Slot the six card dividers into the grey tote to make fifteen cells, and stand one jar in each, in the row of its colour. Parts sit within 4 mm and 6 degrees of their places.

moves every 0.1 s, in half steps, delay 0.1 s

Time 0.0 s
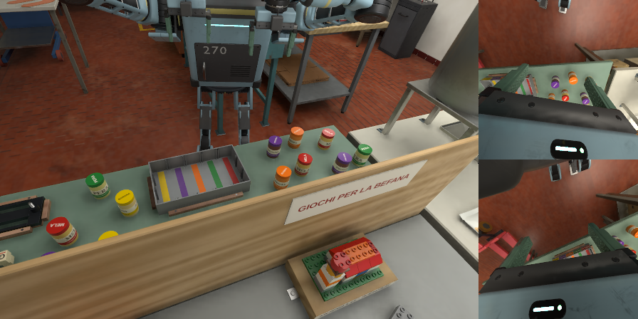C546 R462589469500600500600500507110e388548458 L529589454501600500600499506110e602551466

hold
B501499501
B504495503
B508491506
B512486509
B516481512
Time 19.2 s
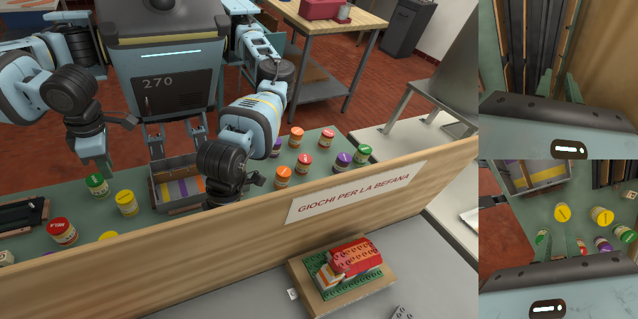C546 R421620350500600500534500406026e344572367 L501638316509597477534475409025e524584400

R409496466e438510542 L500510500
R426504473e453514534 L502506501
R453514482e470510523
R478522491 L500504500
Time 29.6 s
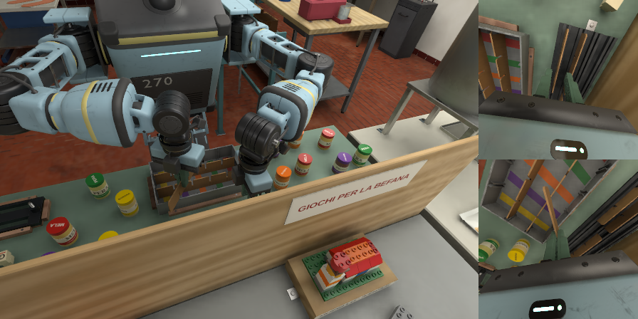C546 R469633357500600500598500479001e392576355 L513639347500600500534500406025e552584412

R501496537500462500500 L500512500
R501498537502462501500 L500506500e500494500
R501498537502462501500
R501500537500462500500
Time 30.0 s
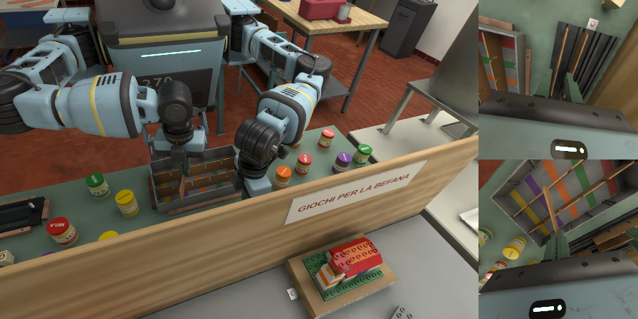C546 R469633364500600500600500505001e393576355 L513641347500600500534500406025e552584412

R499502536500464500500
R501506537500468500500
R501510537500472500500
R500516530500480500500
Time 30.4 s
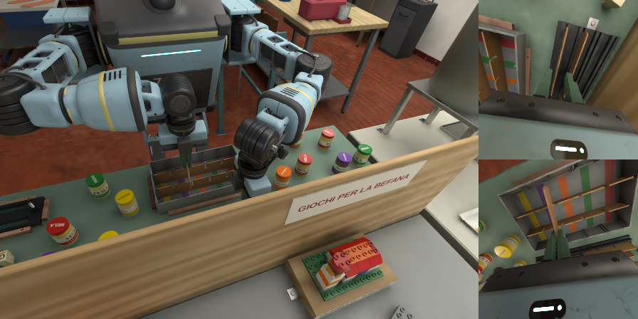C546 R469634373500600500595500532001e395577355 L513641347500600500534500406025e552584412

R500522518
R501520507
R500514500
hold
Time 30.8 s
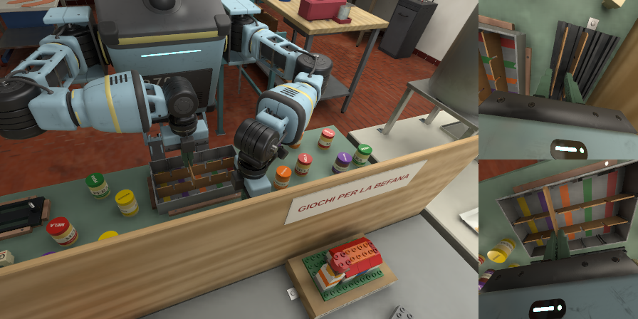C546 R469637375500600500593500536001e396579355 L513641347500600500534500406025e552584412

R500502500
hold
hold
R502506501500500500506 L500502500
R504514502 L499506502
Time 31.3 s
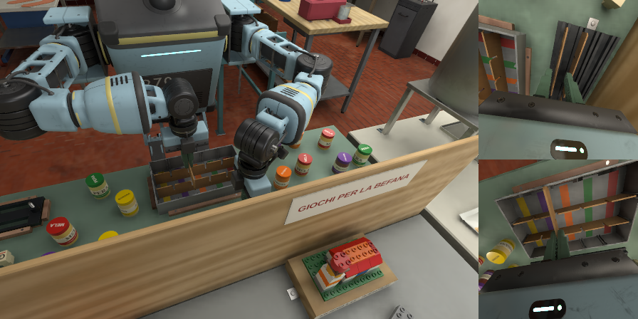C546 R469638375500600500593500536001e396579355 L513641347500600500534500406025e552584412

R504528502 L498514504
R502540501 L501520503500498500500
R500548500e503518499 L499526502
R500548500 L500528500
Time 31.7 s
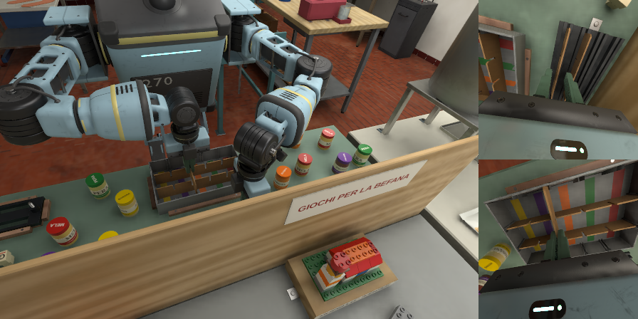C546 R470646375500600500593500536001e397583355 L513645347500600500535500406025e552586413

R499544497 L500526500
R500536500 L501520498
R500528500 L500516500
R500520500 L498510499
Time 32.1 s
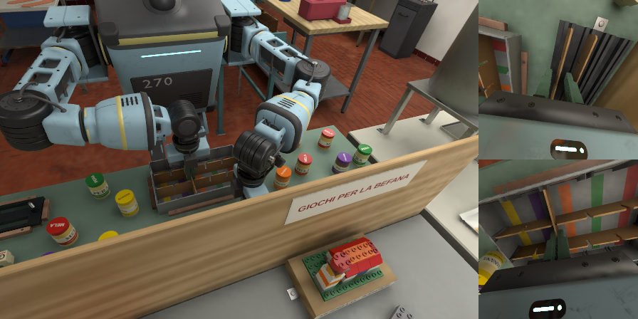C546 R470652375500600500593500536001e397586355 L513650347500600500535500406025e552589412

R500512500 L498506499
R500508500 L501504498
R500506500
hold
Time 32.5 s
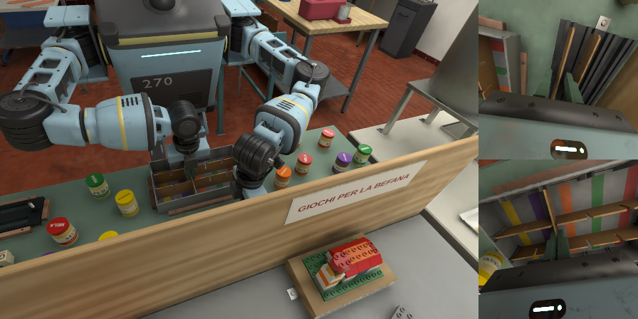C546 R470652375500600500593500536001e397586355 L513650347500600500535500406025e552589412

hold
R500506500500500500524 L500500500500500500474
hold
hold
hold
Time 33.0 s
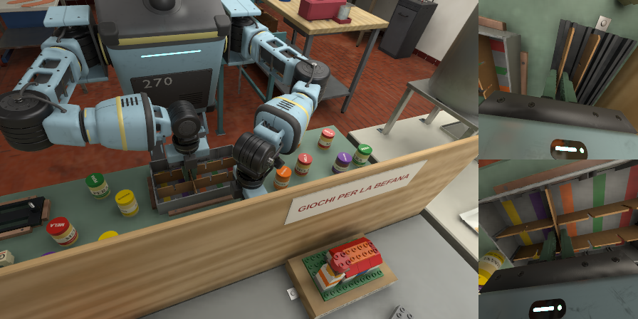C546 R470653375500600500593500536025e397587355 L513650347500600500535500406002e552589412

hold
hold
R500492500 L500494500
R500482500 L500484500
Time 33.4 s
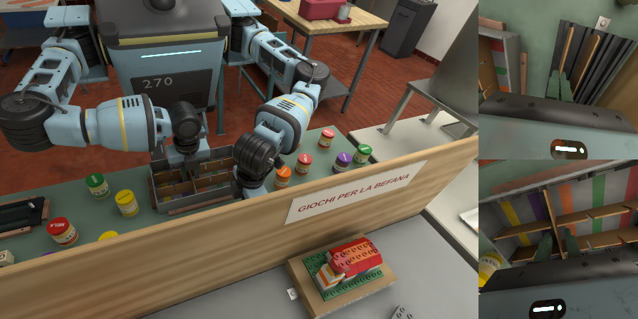C546 R470653375500600500593500536025e397586355 L513650347500600500535500406001e552589413

R498464499500504500500 L499468502500498500500
R496446495500510500500 L499454506500492500500
R490440485500518500500 L495452513500484500500
R482452475500528500500 L492464523502472501500e514476512
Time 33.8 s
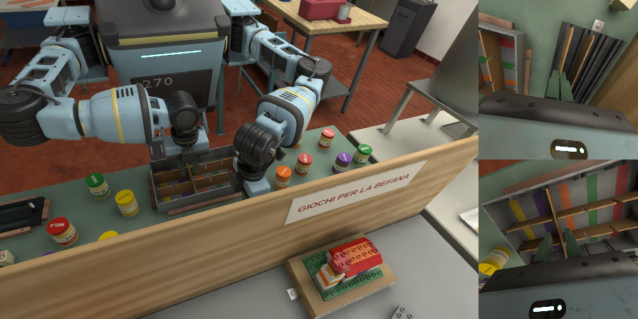C546 R469642374500600500596500529025e395581354 L512641349500600500541500409001e553585413

R476468467500536500500 L490476531502464501500
R472482463502538501500 L491484534502462501500
R471490460500540500500 L490490536500462500500
R472494458500538500500 L489490535500462500500
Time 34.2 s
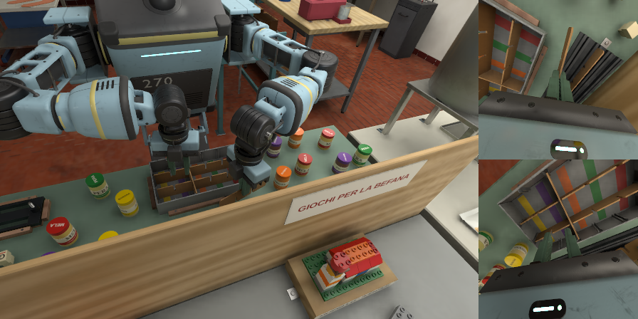C546 R463638366500600500600500502025e388579354 L510638356500600500564500423001e557582416

R473496457500538500500 L486492536502462501500
R476496456500538500500 L486492536502462501500
R481498454500538500500 L484492535503462499500e511490510
R486496454500538500500 L481492533501462498500e506488505
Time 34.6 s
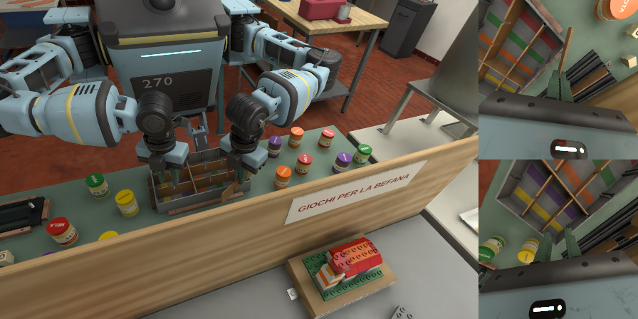C546 R458637357500600500596500473025e382579354 L507636363500600500583500444001e560581418

R491498452500538500500e493492501 L479492532500462500500e504490505
R496498451500538500500 L478492529502462501500
R504496450498538499500 L475490525502462501500
R510498451500538500500 L473494526502462501500
